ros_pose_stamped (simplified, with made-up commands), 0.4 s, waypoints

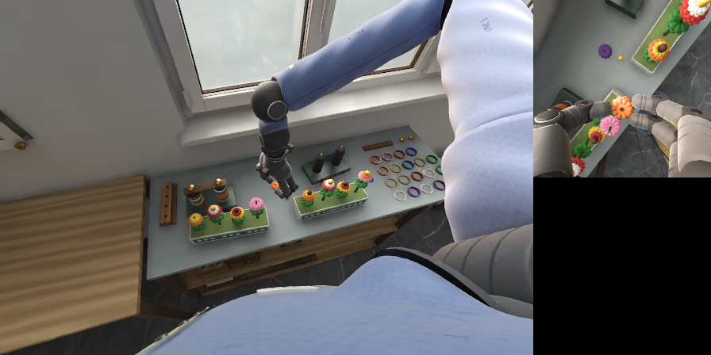R 529 -164 980, 5 -6 -100, -85 -52 -1, 27, tips 0 -28 158, 15 23 160, -15 22 160. Base. Head -15 55. Camera 127 -24 1648, 55 -15 -82, -26 -97 0
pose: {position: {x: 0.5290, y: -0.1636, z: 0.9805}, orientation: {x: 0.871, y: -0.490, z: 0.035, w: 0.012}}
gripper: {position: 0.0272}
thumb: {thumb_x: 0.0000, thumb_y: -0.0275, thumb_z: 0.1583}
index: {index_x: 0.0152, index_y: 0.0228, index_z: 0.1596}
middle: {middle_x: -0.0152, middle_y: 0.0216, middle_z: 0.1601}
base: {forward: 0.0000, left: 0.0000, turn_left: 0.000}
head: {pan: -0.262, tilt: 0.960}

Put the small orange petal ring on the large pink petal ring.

pose: {position: {x: 0.5028, y: -0.0816, z: 0.9703}, orientation: {x: 0.843, y: -0.537, z: 0.032, w: 0.015}}
gripper: {position: 0.0126}
thumb: {thumb_x: 0.0000, thumb_y: -0.0254, thumb_z: 0.1575}
index: {index_x: 0.0152, index_y: 0.0218, index_z: 0.1591}
middle: {middle_x: -0.0152, middle_y: 0.0188, middle_z: 0.1591}
head: {pan: -0.260, tilt: 0.959}
